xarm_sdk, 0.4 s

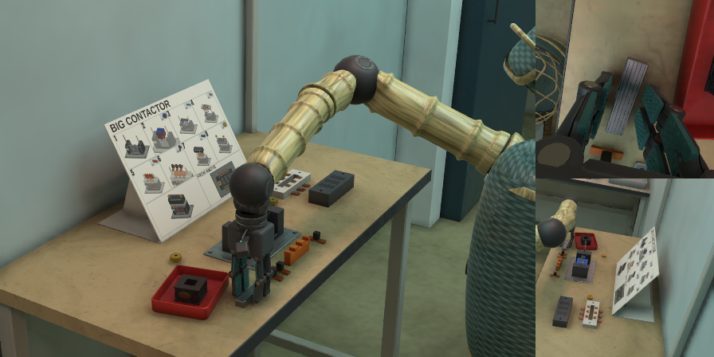R 580 309 25, -1 0 -100, 100 -8 -1, 38. Camera -101 1670 937, 39 -83 -40, -90 -44 1
arm.set_servo_cartesian([579.9, 308.8, 24.9, -179.7, 0.1, 85.6])
arm.set_gripper_position(286)

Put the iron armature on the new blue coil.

arm.set_servo_cartesian([580.2, 308.6, 21.4, -179.9, -0.1, 85.6])
